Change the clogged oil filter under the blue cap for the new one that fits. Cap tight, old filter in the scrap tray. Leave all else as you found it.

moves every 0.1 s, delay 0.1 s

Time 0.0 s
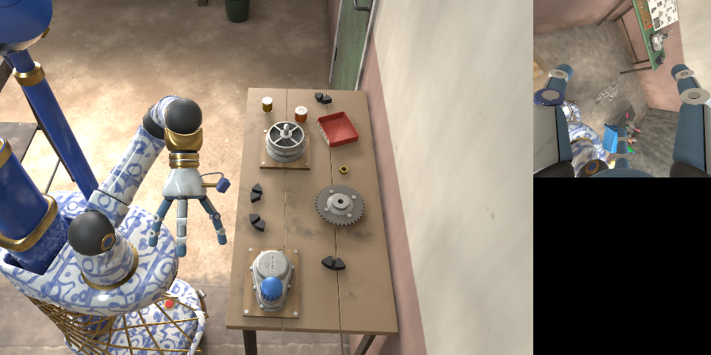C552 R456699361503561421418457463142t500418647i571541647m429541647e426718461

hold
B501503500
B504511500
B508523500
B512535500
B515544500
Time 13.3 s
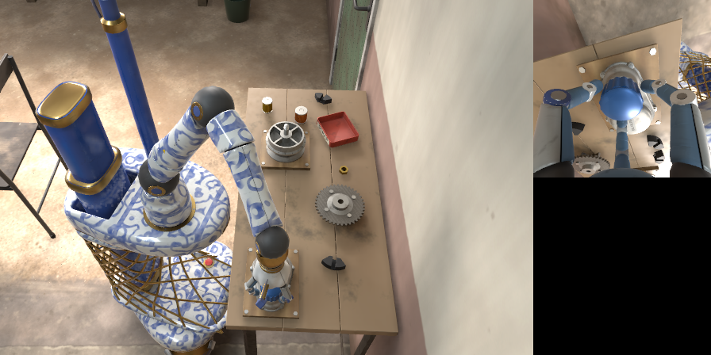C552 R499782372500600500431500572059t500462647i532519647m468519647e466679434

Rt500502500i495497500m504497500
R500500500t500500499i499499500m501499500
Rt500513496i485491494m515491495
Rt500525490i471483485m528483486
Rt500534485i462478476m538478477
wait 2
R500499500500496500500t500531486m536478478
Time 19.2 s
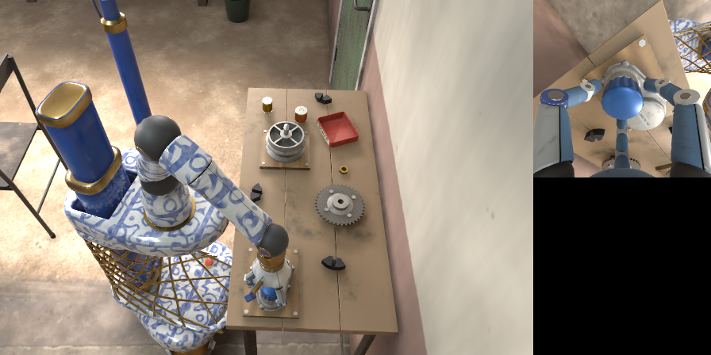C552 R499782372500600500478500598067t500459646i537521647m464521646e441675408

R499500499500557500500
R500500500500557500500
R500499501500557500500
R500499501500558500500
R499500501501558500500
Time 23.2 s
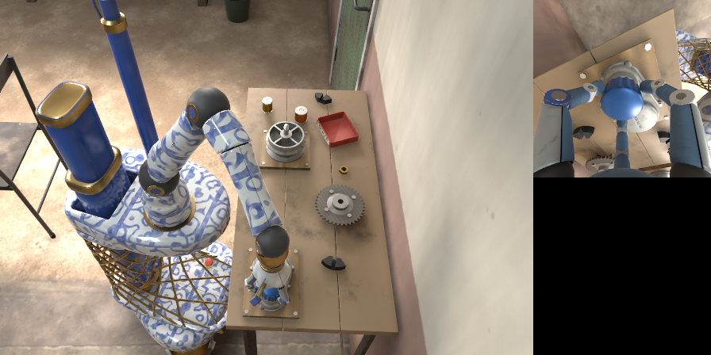C552 R499782372500600500444500583056t500464646i531518647m469518646e464678432

Rt500499500i499500500m504498500
Rt500505499i492495498m507496498
Rt500518494i477487490m522487491
Rt500529488i465480480m534480481
Rt500531486i462478477m537479478
Rt500530487
R500499500500497500500i464478478
R500499500500482500500e502501502
R500499500500465500500
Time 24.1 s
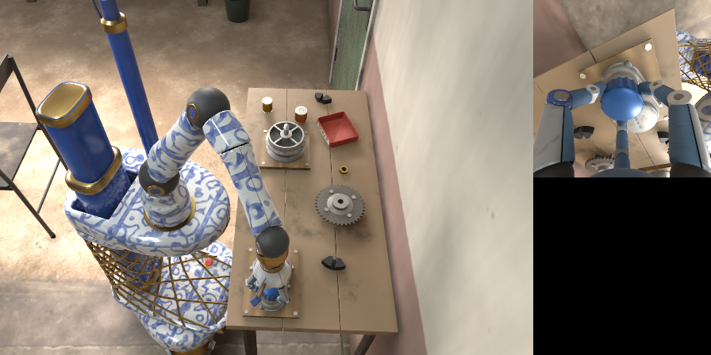C552 R499782372500600500440500580051t500467646i529517646m471516646e464678433

R500498500500452500500
R500498500500445500500
R500498501500443499500
R500498501500442499500
R500497501500442500500
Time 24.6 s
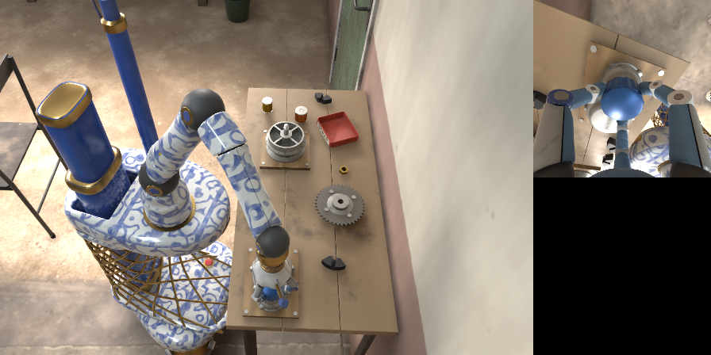C552 R499782372500600500400500502051t500467646i529517646m472517646e459676428

R500497501500442500500
R500497501500442500500
R500497501500442500500
R500497501500443499500i464477477
R500496501500443499500
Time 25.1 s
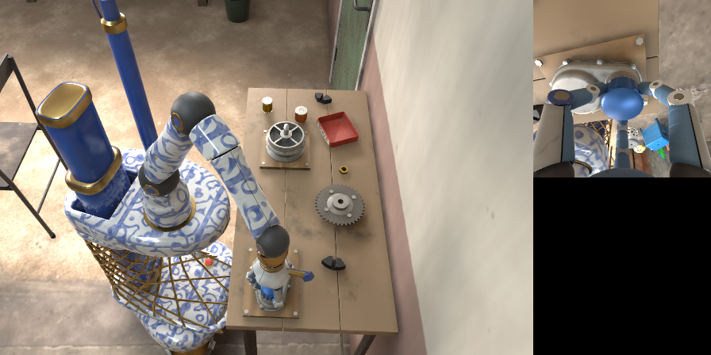C552 R499782372500600500456500410051t500467646i529518646m471517646e455675424

R499496501500442500500
R499496501500442500500
R499496501500443500500
R499496501500442500500
R499496501500442500500
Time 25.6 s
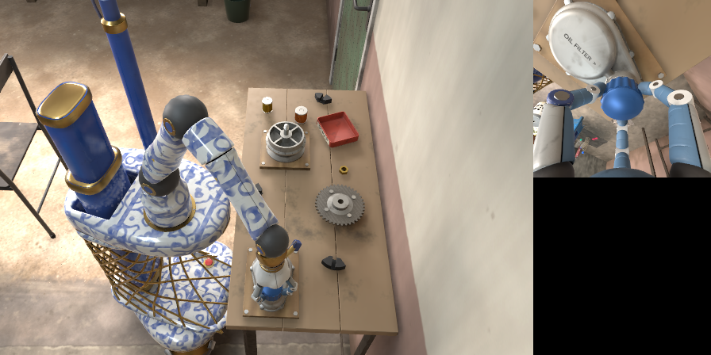C552 R499782372500600500556500417051t500467646i529517646m471517646e452674421

R499495501500442500500
R499495501500443500500
R499495500500442500500
R499495500500443500500
R499495500500442500500
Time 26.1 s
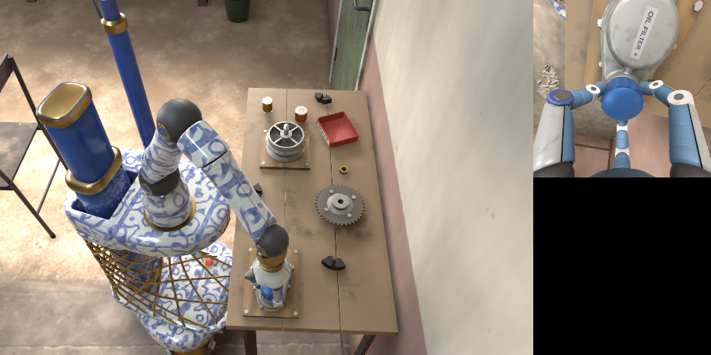C552 R499782372500600500600500496051t500467646i529517646m471517646e449674418

R499495500500442500500t500529487i465476477
R499494500500442500500
R499494500500443500500
R499494500500442500500
R499494500499442500500
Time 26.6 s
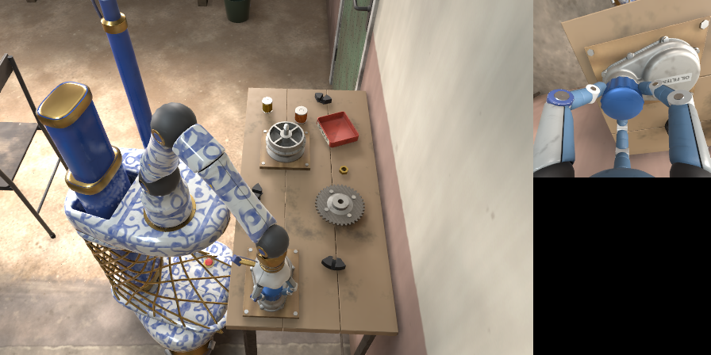C552 R499782372500600500554500584051t500467646i529517646m471517646e447674415

R500494500499443500500
R500494500500442500500
R500493499500443500500i463479477
R500493500500447500500
R500493500499455500500
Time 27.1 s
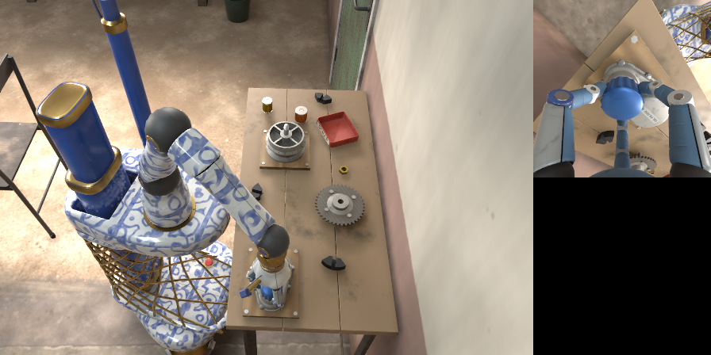C552 R499782372499600500456499590051t500467646i529518646m471517646e444674412

R500493500499473499500
R500493500500490499500
hold
R500494500500500500500
Rt500522491i471482485m529484485
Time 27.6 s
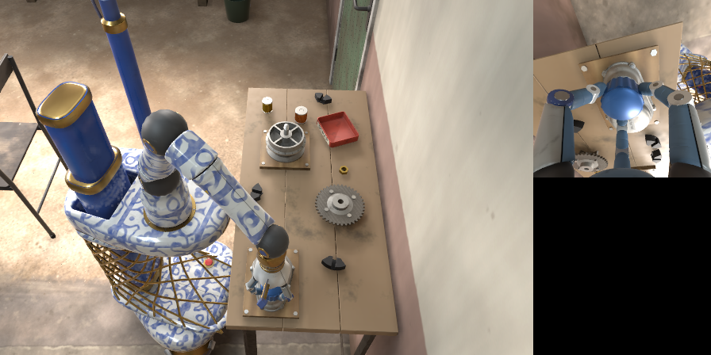C552 R499782372500600501429499570051t500467646i528518646m471517646e443674411

R500495500t500508498i489493497m510494497
R500497500t500499500i501500500m499500500
R500498500t500499500i501500500m499500500
Rt500498500i501501500m499500500
Rt500498500i501500500m499500500
R500500500500503500500t500494500i504502499m496503499
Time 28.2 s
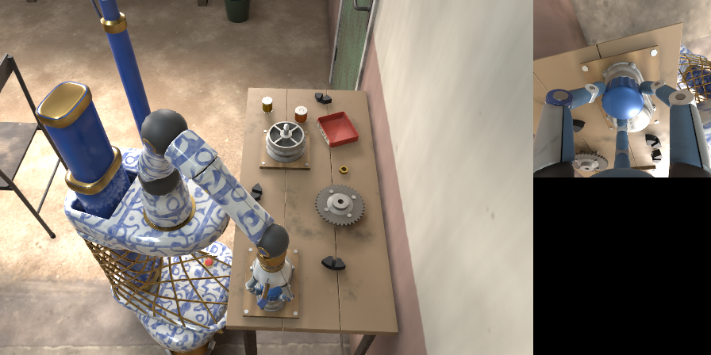C552 R499781372500600500429500570056t500465646i531520647m468518647e443674411

R500500500500518500500i505502499m495503499
R499500500500534500500
R499500500500547500500i502500500m498501500
R499500501500554500500t500499501
R499500501501558500500
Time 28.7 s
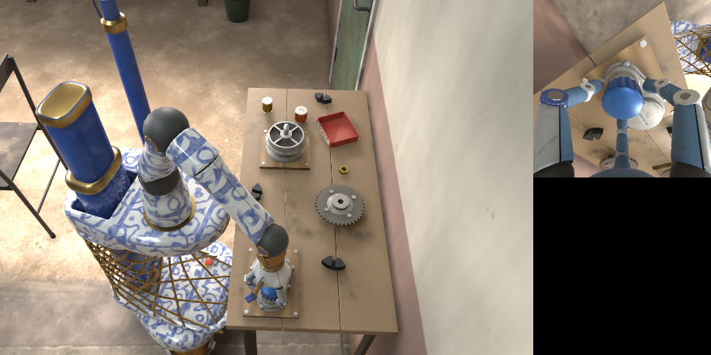C552 R499781371500600500474500597067t500459646i536521646m464521646e445674414

R499500500501558500500
R500500500500558500500
R500500500500557500500
R499500501500557500500
R499499500501557500500
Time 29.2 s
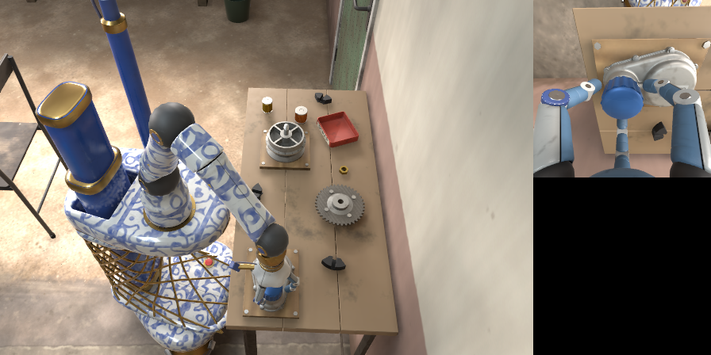C552 R499781372500600500570500571067t500458647i536521646m464521646e447673417

R500499500501557500500
R500500501500557500500
R500500501500558500500
R500500501500558500500
R500500500501557500500
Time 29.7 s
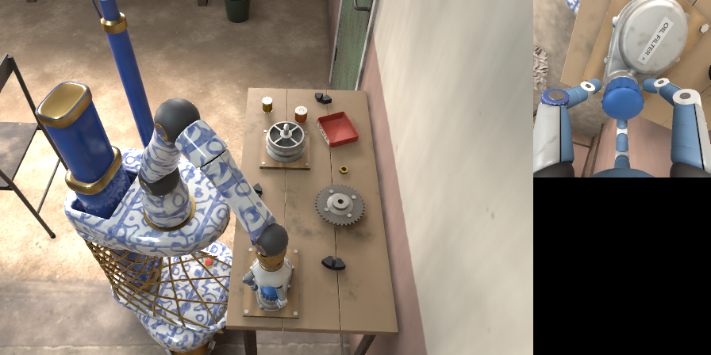C552 R499781372500600500597500475067t500458647i536521646m464521646e450674420

R500500500501558500500
R501500500500558500500
R501500501500558500500
R501500501500557500500
R500500500500558500500
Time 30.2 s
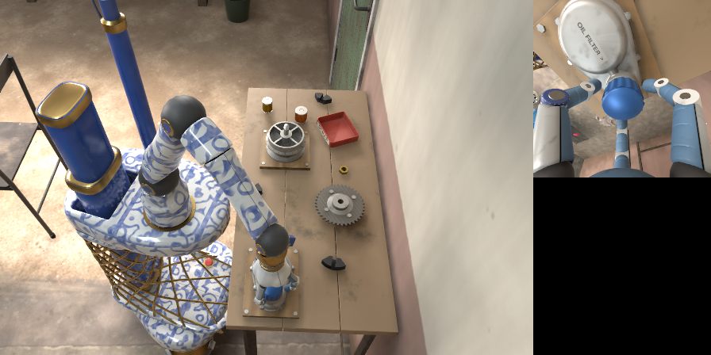C552 R499781372500600500528500404067t500458647i536521646m464521646e453674423

R500499500500558500500
R500499500500557500500
R500500500500557500500
R501500499500557500500
R501500499500557500500
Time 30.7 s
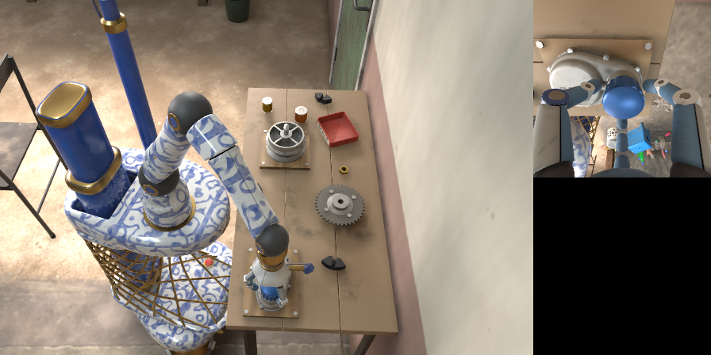C552 R499781372500600500431500428067t500458647i536521646m464521646e456675426

R500500500500558500500
R500500500500557500500
R500500500500558500500
R500500499500558501500
R499500500500557501500
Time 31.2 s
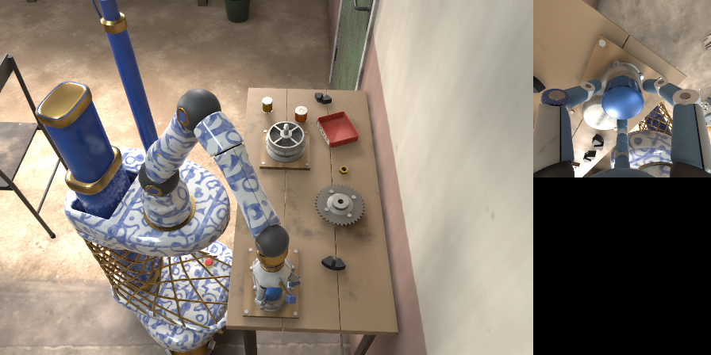C552 R499781372500600500403500523067t500458647i536521646m464521646e461676430

R499500500500552500500
R499501500500544500500e515507513
R500500500500527500500
R501500500
hold
